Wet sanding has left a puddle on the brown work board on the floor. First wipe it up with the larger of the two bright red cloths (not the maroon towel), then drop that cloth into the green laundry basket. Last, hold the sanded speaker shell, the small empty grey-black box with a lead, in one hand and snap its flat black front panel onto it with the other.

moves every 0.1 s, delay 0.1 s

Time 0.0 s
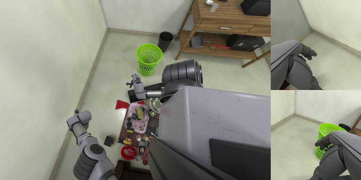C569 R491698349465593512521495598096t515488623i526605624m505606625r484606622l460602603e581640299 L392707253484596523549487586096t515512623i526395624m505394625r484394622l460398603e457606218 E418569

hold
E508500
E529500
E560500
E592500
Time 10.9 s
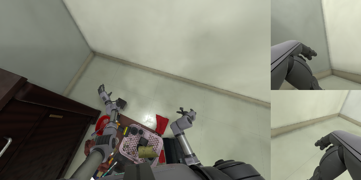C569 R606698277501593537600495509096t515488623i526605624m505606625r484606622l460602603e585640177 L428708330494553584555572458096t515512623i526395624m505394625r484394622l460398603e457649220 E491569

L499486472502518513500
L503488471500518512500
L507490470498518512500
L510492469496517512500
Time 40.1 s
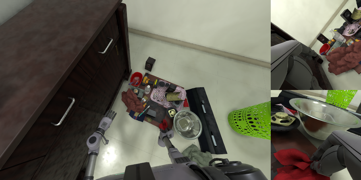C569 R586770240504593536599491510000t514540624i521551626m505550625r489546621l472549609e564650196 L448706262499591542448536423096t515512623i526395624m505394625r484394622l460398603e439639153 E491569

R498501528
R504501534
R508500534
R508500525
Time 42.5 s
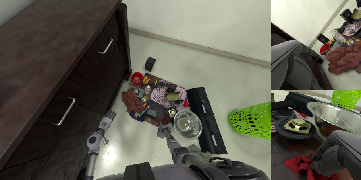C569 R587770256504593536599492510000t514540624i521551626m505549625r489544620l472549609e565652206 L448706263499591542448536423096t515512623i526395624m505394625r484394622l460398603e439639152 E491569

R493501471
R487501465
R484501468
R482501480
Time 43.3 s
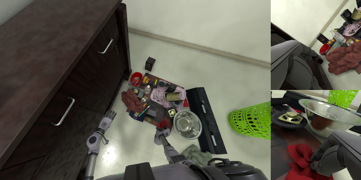C569 R579770246504593536599492510000t514540624i521551626m505549625r489545620l472549609e560651200 L448706262499591542448536422096t515512623i526395624m505394625r484394622l460398603e439639153 E491569

R507501534
R512500532
R514500526
R510501508
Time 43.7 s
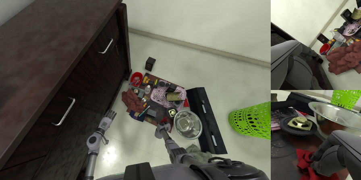C569 R583770258504593536599492510000t514540624i521551626m505549625r489544620l472549609e562652208 L448706262499591542448536423096t515512623i526395624m505394625r484394622l460398603e439639152 E491569

R504500490
R497498477
R493494474
R493484482t506537480i498476488m500489494
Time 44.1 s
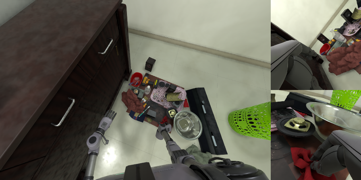C569 R582769251504593536599492510000t514540624i521551626m505550626r489546621l472549609e563651201 L448706262499591542448536423096t515512623i526395624m505394625r484394622l460398603e439639152 E491569

R495473493t506535482i498477489
R496463498t507537480i498476488
R495458500t507540477i498475487m500488493
R492459507501500499500
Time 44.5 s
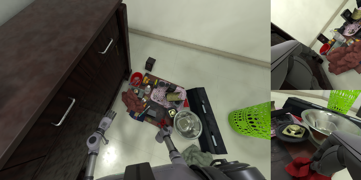C569 R580754249504593536599492510000t514540624i521551626m505549626r489547621l472549609e566646182 L448706262499591542448536423096t515512623i526395624m505394625r484394622l460398603e439639152 E491569

R489459517501499498500
R494461530502500497500
R503461540502501496500
R515462543502500495500
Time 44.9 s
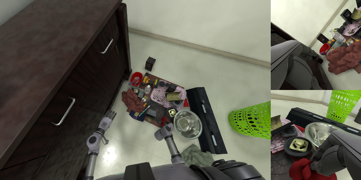C569 R578737260508592538599488509000t514540624i521551626m505549625r489547621l472549609e567644178 L448706262499591542448536423096t515512623i526395624m505394625r484394622l460398603e439639153 E491569

R525463541502500495500
R530466536501501496500
R531466535501500497500
R529466535501499497500
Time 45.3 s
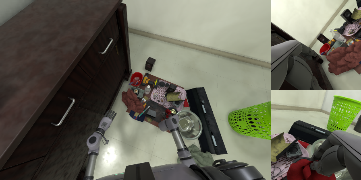C569 R590721277514591539598481509000t514540624i521551626m505549625r489547621l472549609e580645185 L448706262499591542448536423096t515512623i526395624m505394625r484394622l460398603e439639153 E491569

R529465537500499496500
R528465537500500495500
R525467536500500495500
R520473531500500496500
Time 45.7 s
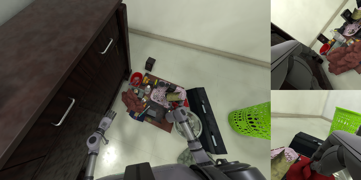C569 R603705293519590539596475510000t514540624i521551626m505549625r489547621l472549609e594643197 L448706262499591542448536423096t515512623i526395624m505394625r484394622l460398603e439639152 E491569

R513482521501501497500
R506490510
hold
hold
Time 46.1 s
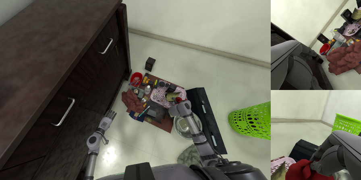C569 R606700299522589540596473509000t514540624i521551626m505549625r489547621l472549609e598642202 L448706262499591542448536423096t515512623i526395624m505394625r484394622l460398603e439639152 E491569

hold
hold
R500500501
hold
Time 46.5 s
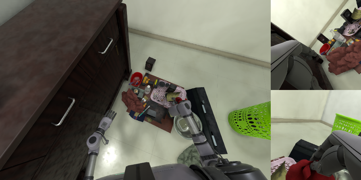C569 R606700299522589540596472509000t514540624i521551626m505549625r489547621l472549609e598643202 L448706262499591542448536423096t515512623i526395624m505394625r484394622l460398603e439639152 E491569

hold
hold
hold
hold
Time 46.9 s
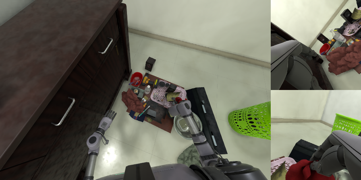C569 R606700299522589540596472509000t514540624i521551626m505549625r489547621l472549609e598643202 L448706262499591542448536423096t515512623i526395624m505394625r484394622l460398603e439639152 E491569

R495507492500500501500
R489514482
R481522471500500502500
R474528463500500504500
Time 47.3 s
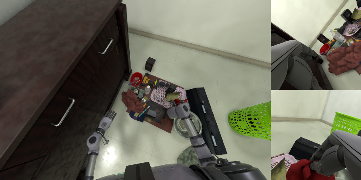C569 R602706292520589540596474509000t514540624i521551626m505549625r489547621l472549609e592644195 L448706262499591542448536423096t515512623i526395624m505394625r484394622l460398603e439639152 E491569

R472530460500500504500
R472530460500501504500
R473530461500501504500
R474530461500500504500
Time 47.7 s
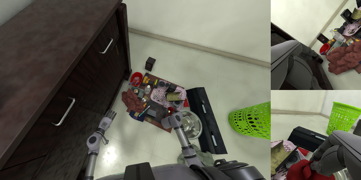C569 R589719275515590540598480508000t514540624i521551626m505549625r489547621l472549609e579644182 L448706262499591542448536422096t515512623i526395624m505394625r484394622l460398603e439639153 E491569

R474531458499500504500
R476531459499500504500
R480534457499499504500
R486535458499499504500
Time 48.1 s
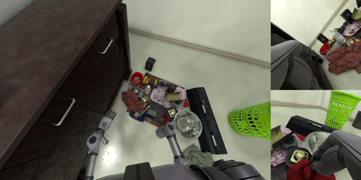C569 R579733256509592539599486509000t514540624i521551626m505549625r489547621l472549609e567642173 L448706262499591542448536422096t515512623i526395624m505394625r484394622l460398603e439639153 E491569

R496537459499499504500
R505537462498499503500
R512536470498500502500
R515536479
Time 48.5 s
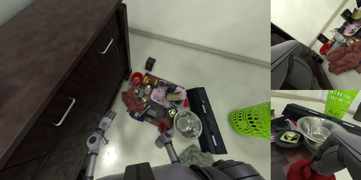C569 R579750240505593537599491510000t514540624i521551626m505549625r489547621l472549609e565642173 L448706262499591542448536422096t515512623i526395624m505394625r484394622l460398603e439639153 E491569

R511535493
R505535504
R501531508
R501526507
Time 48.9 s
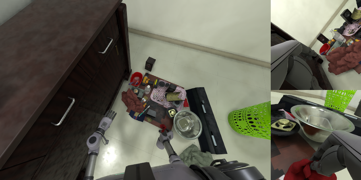C569 R583765239504593538599491510000t514540624i521551626m505550625r489547621l472549609e563648188 L448706262499591542448536423096t515512623i526395624m505394625r484394622l460398603e439639152 E491569

R502517506
R505511506
R507505509499500501500
R507503514
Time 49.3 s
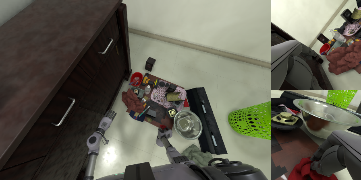C569 R584770242504593537599492510000t514540624i521551626m505549625r490543619l472549609e563651197 L448706262499591542448536422096t515512623i526395624m505394625r484394622l460398603e439639153 E491569

R509502518500500500500
R510502521
R511502519
R511502514
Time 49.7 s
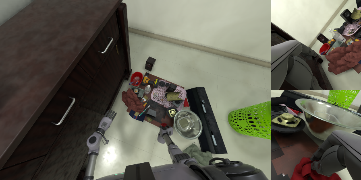C569 R587770247504593536599492510000t514540624i521551626m505549625r490542619l472549609e565651201 L448706262499591542448536422096t515512623i526395624m505394625r484394622l460398603e439639153 E491569

R509502503
R507502493
R505502485
R503502481
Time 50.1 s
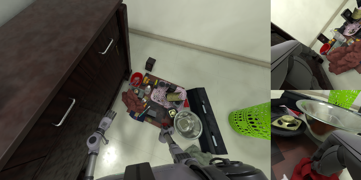C569 R589770247504593537599492510000t514540624i521551626m505549625r490542619l472549609e567651199 L448706263499590543448536423096t515512623i526395624m505394625r484394622l460398603e439639152 E491569

R499502483
R496502490
R497502500
R499502508
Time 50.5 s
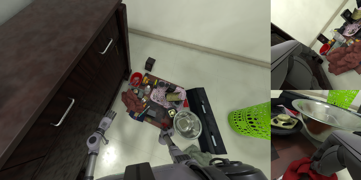C569 R589770244504593536599492510000t514540624i521551626m505549625r490543619l472549609e566651199 L448706262499591542448536423096t515512623i526395624m505394625r484394622l460398603e439639152 E491569

R500498512
R500492514
R500480510
R498468502
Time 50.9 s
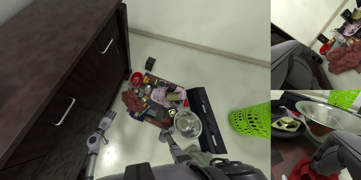C569 R589766249504593536599492510000t514540624i521551626m505549625r489546621l472549610e569650194 L448706263499591543448536423096t515512623i526395624m505394625r484394622l460398603e439639152 E491569

R496462494
R494458494
R489456506501500499500
R485457520502499498500
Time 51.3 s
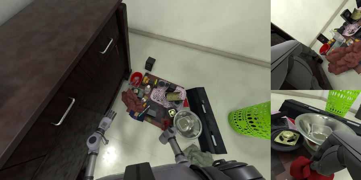C569 R586748249505593536599491510000t514540624i521551626m505549625r489547621l472549610e572643178 L448706262499591542448536422096t515512623i526395624m505394625r484394622l460398603e439639153 E491569

R486456531503500498500
R492456536503500497500
R501457538502500496500
R510461538501500496500
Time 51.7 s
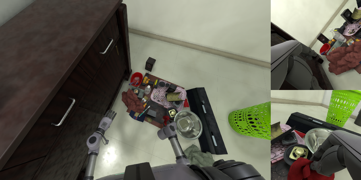C569 R583729263509592539599487510000t514540624i521551626m505549625r489547621l472549610e573642176 L448706262499591542448536423096t515512623i526395624m505394625r484394622l460398603e439639152 E491569

R518464539501500496500
R524468541501500495500
R527470542501500495500
R529472542500500495500
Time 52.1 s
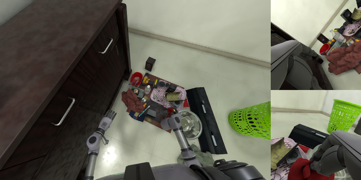C569 R593714281515590540598480509000t514540624i521551626m505549625r489547621l472549610e584644186 L448706262499591542448536423096t515512623i526395624m505394625r484394622l460398603e439639152 E491569

R530472540500500495500
R529472537500500495500
R523475530500500496500
R515482521
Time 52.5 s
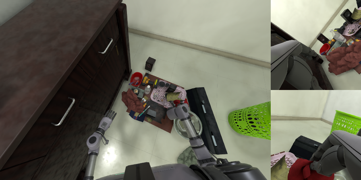C569 R605702297521589540596473509000t514540624i521551626m505549625r489547621l472549610e596643200 L448706262499591542448536423096t515512623i526395624m505394625r484394622l460398603e439639152 E491569

R507491511500500499500
hold
hold
hold
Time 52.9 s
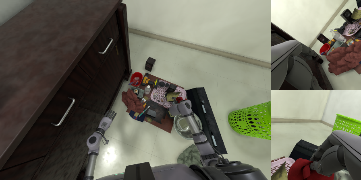C569 R607700300522589540596473509000t514540624i521551626m505549625r489547621l472549609e599642203 L448706262499591542448536423096t515512623i526395624m505394625r484394622l460398603e439639152 E491569

hold
hold
hold
hold
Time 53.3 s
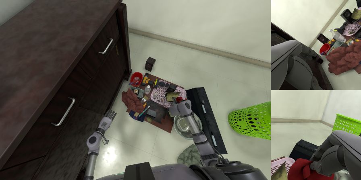C569 R607700300522589540596472509000t514540624i521551626m505549625r489547621l472549610e598642202 L448706262499591542448536423096t515512623i526395624m505394625r484394622l460398603e439639152 E491569

hold
hold
hold
hold
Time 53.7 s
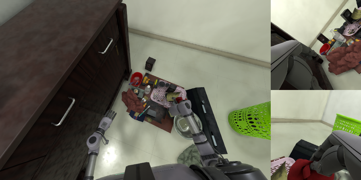C569 R607700300522589540596473509000t514540624i521551626m505549625r489547621l472549610e598642203 L448706262499591542448536423096t515512623i526395624m505394625r484394622l460398603e439639152 E491569

hold
hold
hold
hold
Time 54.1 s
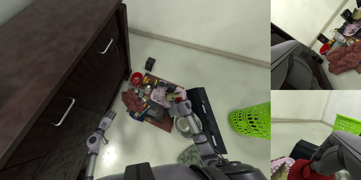C569 R607700300522589540596473509000t514540624i521551626m505549625r489547621l472549609e598642202 L448706262499591542448536423096t515512623i526395624m505394625r484394622l460398603e439639152 E491569

hold
B502498495
B506494487
B511488477
